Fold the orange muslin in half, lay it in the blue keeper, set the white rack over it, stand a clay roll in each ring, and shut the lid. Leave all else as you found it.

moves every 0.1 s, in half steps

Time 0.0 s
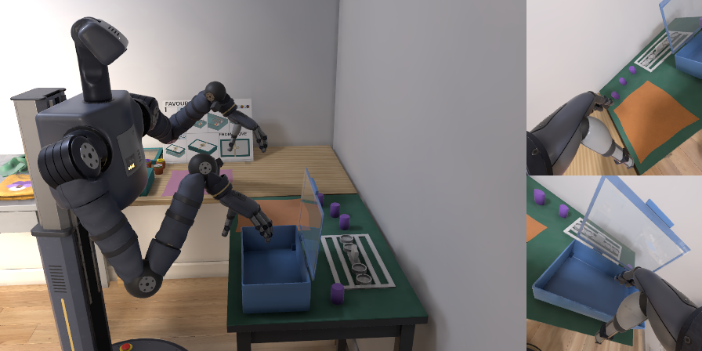C522 R489655526500600500600500491096t515488623i521606624m504606625r487607622l472604602e426666491 L485632636500600500400500509096t515512623i521394624m504394625r487393622l472396602e407628678

hold
R500496500 L500496500
R500488500e500488500 L500488500e500488500
R500476500e499474498 L500476500e500474500
R500464500e497464499 L499464498e499464498
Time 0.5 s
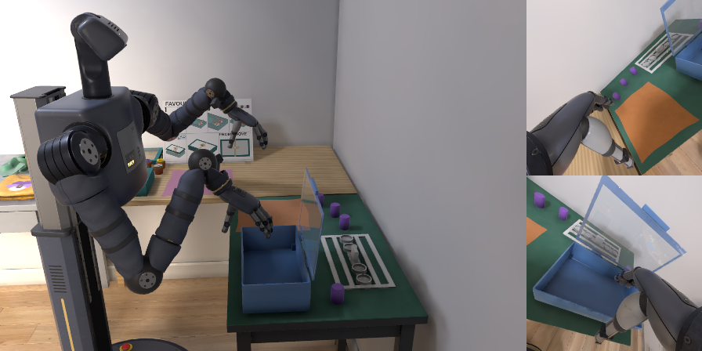C522 R489651526500600500600500491096t515488623i521606624m504606625r487607622l472604602e426663491 L485628636500600500400500509096t515512623i521394624m504394625r487393622l472396602e408625678

R499456498e501458502 L499454498e501456502
R499446498e509454504 L500446500e505450504
R500450500e508456502 L500450500e504454503
R500458500e503458501 L500458500e500460500
R500460500e498460501 L500460500e500460500
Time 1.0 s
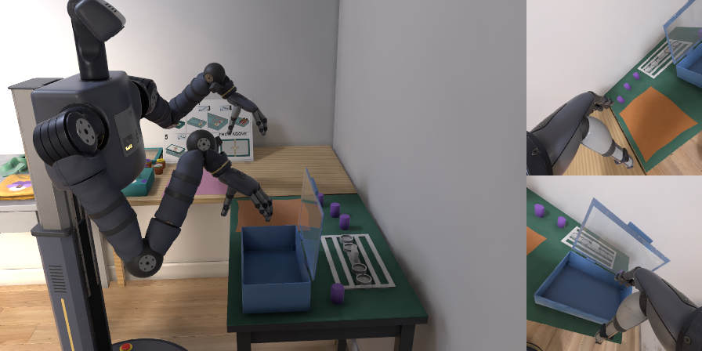C522 R489638526500600500600500491096t515488623i521606624m504606625r487607622l472604602e428651492 L485615636500600500400500509096t515512623i521394624m504394625r487393622l472396602e408613678

R500458500e500458500 L500458500e500458500
R500458500e500458500 L500456500e500458500
R500462500e497460499 L500460500e499460498
R500462500e497460499 L500462500e499460498
R499460498e499460498 L499460498e499460498
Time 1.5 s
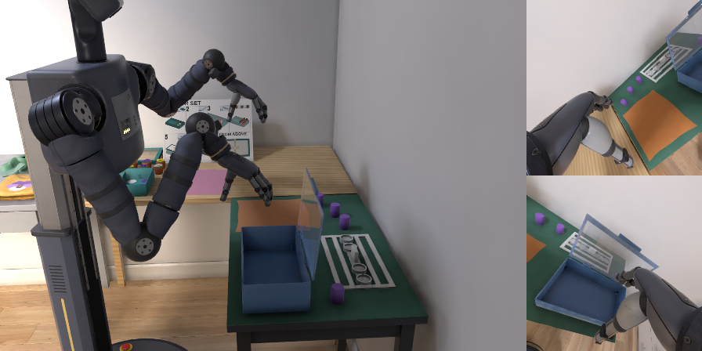C522 R489627526500600500600500491096t515488623i521606624m504606625r487607622l472604602e427640492 L485604636500600500400500509096t515512623i521394624m504394625r487393622l472396602e408602678

R499458498e499460498 L499460498e500460500
R500458500e500458500 L500458500e500460500
R500456500e501458502 L500456500e500458500
R500458500e500458500 L500458500e500458500
R500460500e500458500 L500460500e498458501
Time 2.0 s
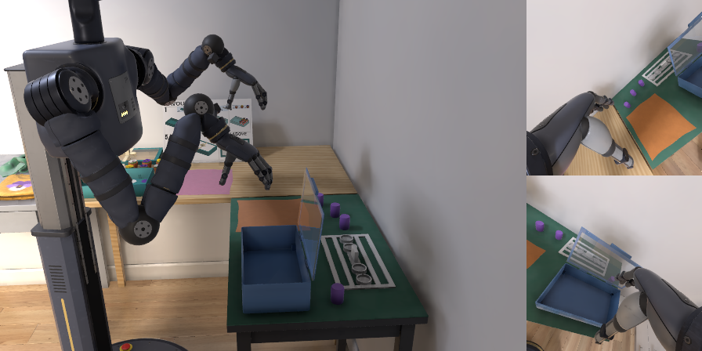C522 R489615526500600500600500491096t515488623i521606624m504606625r487607622l472604602e428629492 L485593636500600500400500509096t515512623i521394624m504394625r487393622l472396602e408591678

R498464501e496460497 L499464498e496462497
R498474501e488466495 L500472500e493470495
R499486498e491480496 L500486500e495484496
hold
R502500499
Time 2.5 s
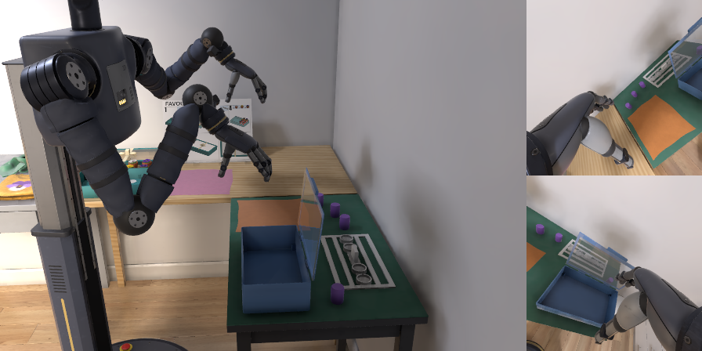C522 R488611526500600500600500491096t515488623i521606624m504606625r487607622l472604602e426622491 L485588636500600500400500509096t515512623i521394624m504394625r487393622l472396602e407585677

hold
hold
hold
B505500505
B516500516
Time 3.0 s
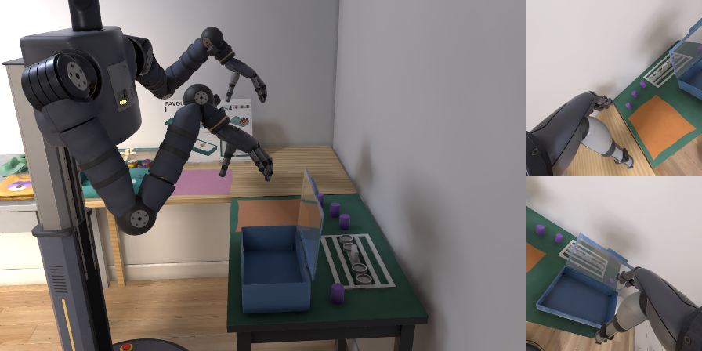C522 R490611527500600500600500492096t515488623i521606624m504606625r487607622l472604602e427622491 L485587637500600500400500508096t515512623i521394624m504394625r487393622l472396602e408584678

B531501531
L508504502 B545502545
R512504505 B554503553
B557503555
B554503553
